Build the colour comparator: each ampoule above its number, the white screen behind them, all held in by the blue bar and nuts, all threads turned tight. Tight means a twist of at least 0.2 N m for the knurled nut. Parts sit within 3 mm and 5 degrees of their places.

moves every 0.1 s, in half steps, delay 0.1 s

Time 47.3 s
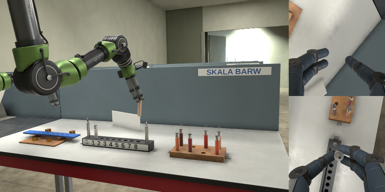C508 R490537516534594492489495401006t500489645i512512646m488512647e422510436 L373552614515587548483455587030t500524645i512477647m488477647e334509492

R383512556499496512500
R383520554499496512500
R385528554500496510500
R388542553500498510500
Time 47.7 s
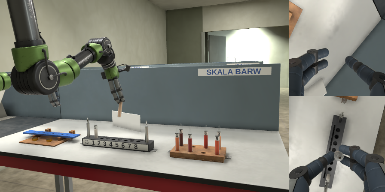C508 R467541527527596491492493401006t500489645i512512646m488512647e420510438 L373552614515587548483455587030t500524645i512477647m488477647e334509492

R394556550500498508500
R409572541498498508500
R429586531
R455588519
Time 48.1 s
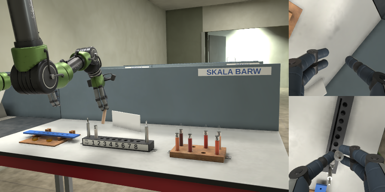C508 R452551535523597490494492401006t500489645i512512646m488512647e419510440 L373552614515587548483455587030t500524645i512477647m488477647e334509492

R476578507
R492554500
R497528497
hold
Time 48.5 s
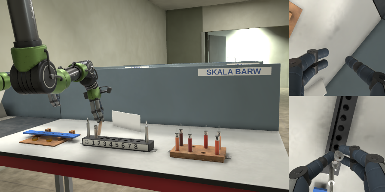C508 R447563537522597490494491401006t500489645i512512646m488512647e418510440 L373553614515587548483455588030t500524645i512477647m488477647e334509492

R500500498502500500500
hold
Rt500509496m500489495
R498498498501496494500
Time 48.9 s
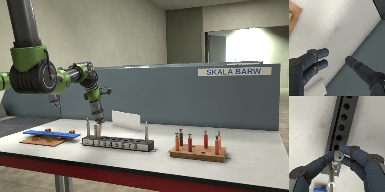C508 R447564537522597491494492401006t500489645i512512646m488512647e418510440 L373553614515587548483455587030t500524645i512477647m488477647e334509492

R497498497502488482500
R493500494503480470500
R493500494504476464500
R493500494503480470500
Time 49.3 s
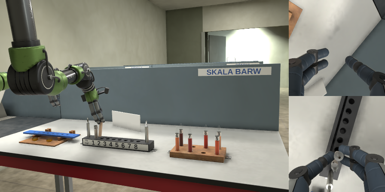C508 R447564537534594494501493400006t500488645i512512646m488512647e417510438 L373553614515587548483455588030t500524645i512477647m488477647e334509492

R495500495502488482500
R498500498
hold
hold
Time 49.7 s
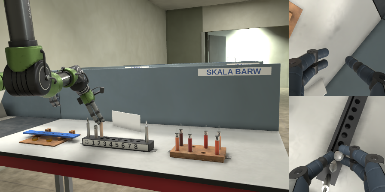C508 R447564537544590498507494400006t500488645i512512646m488512647e416511434 L373552614515587548483455587030t500524645i512477647m488477647e334509492

hold
hold
hold
R499500496
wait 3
R498502498
R498506498500500498500
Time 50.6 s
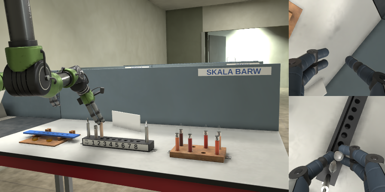C508 R447564536544590498507494400006t500488645i512512646m488512647e416511434 L373553614515587548483455588030t500524645i512477647m488477647e334509492

R498514498
R498520498
R498526498
R498528498
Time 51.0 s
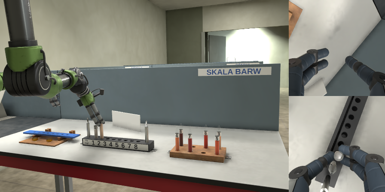C508 R447567536545589498507494400006t500488645i512512646m488512646e416511434 L373553614515587548483455587030t500524645i512477647m488477647e334509492

R500528498
R500524498
R500516498
Rt500509497
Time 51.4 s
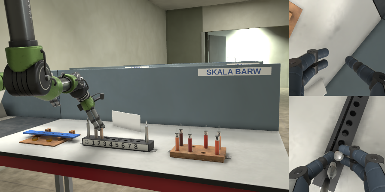C508 R447572536545589498507494400006t500488645i512512646m488512646e416511434 L373553614515587548483455587030t500524645i512477647m488477647e334509492

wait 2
Rt500507498i500494498m500492497
Rt500502499i500498499m500497499
R498496498t500499500i500501500m500501500
Rt500498500i500502500m500502500
